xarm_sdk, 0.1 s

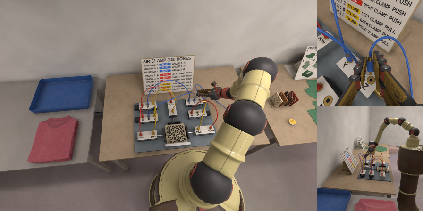R 617 -339 122, 61 41 -68, 56 -83 0, 14. Base. Camera 44 162 1111, 49 -14 -86, -29 -96 0
arm.set_servo_cartesian([617.0, -338.5, 121.6, -179.7, -47.2, 33.7])
arm.set_gripper_position(92)
base.move(0.0, 0.0, 0.0)

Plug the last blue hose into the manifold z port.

arm.set_servo_cartesian([615.5, -337.3, 117.8, -179.8, -47.2, 33.8])
arm.set_gripper_position(0)
base.move(-0.1, 0.0, 0.0)
